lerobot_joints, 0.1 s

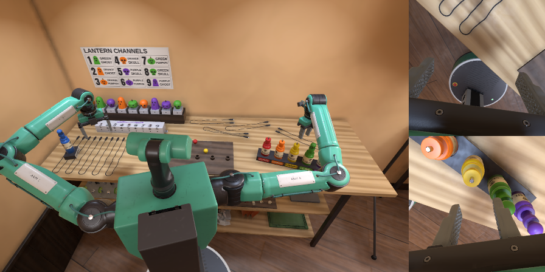R joints 83 101 -61 87 -90 112 149, 340 -753 239, -1 0 -100, 28 -96 0, 42. L joints 126 52 -106 98 -67 99 -118, 558 308 303, 0 0 -100, 29 -96 0, 110. Torso joints 554. Base. Camera -415 -48 1010, 74 -15 -65, -22 -97 -2
{"right_j1.pos": 82.9, "right_j2.pos": 101.4, "right_j3.pos": -61.3, "right_j4.pos": 86.5, "right_j5.pos": -90.1, "right_j6.pos": 111.9, "right_j7.pos": 149.5, "right_grip.pos": 38, "left_j1.pos": 126.1, "left_j2.pos": 52.1, "left_j3.pos": -106.4, "left_j4.pos": 98.2, "left_j5.pos": -66.6, "left_j6.pos": 99.2, "left_j7.pos": -117.9, "left_grip.pos": 100, "t1.pos": 554.4, "forward.pos": 0.0, "left.pos": 0.0, "turn_left.pos": 0.0}

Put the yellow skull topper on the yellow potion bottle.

{"right_j1.pos": 82.1, "right_j2.pos": 100.8, "right_j3.pos": -61.3, "right_j4.pos": 91.7, "right_j5.pos": -87.8, "right_j6.pos": 111.0, "right_j7.pos": 139.5, "right_grip.pos": 38, "left_j1.pos": 126.1, "left_j2.pos": 52.1, "left_j3.pos": -106.3, "left_j4.pos": 98.2, "left_j5.pos": -66.6, "left_j6.pos": 99.2, "left_j7.pos": -117.9, "left_grip.pos": 100, "t1.pos": 554.3, "forward.pos": -0.1, "left.pos": 0.0, "turn_left.pos": 0.0}
